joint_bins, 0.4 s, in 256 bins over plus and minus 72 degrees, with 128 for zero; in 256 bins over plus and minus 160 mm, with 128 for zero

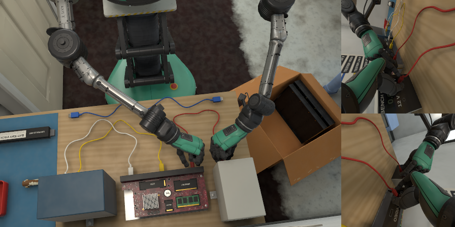R joints 86 6 -87 54 86 -32 -56, 680 113 59, 59 3 -81, 1 100 5, 12, tips 17 28 125, 15 64 125, 7 44 65, -10 42 59, -22 41 53. L joints 91 48 -96 72 129 -35 -101, 677 211 58, 59 -2 -81, -3 100 -5, 10, tips 14 -29 125, 16 -64 125, 7 -44 66, -10 -42 58, -22 -41 53. Torso joints 227. Base. Camera 883 12 1004, -37 5 -93, 13 99 0

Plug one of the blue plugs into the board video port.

130 130 127 132 126 127 132 32 128 129 128 128 126 128 128 128 132 128 128 131 128 127 132 132 130 124 132 129 129 130 30 129 127 128 128 128 128 128 128 130 128 129 132 128 129 131 129 128 128 128
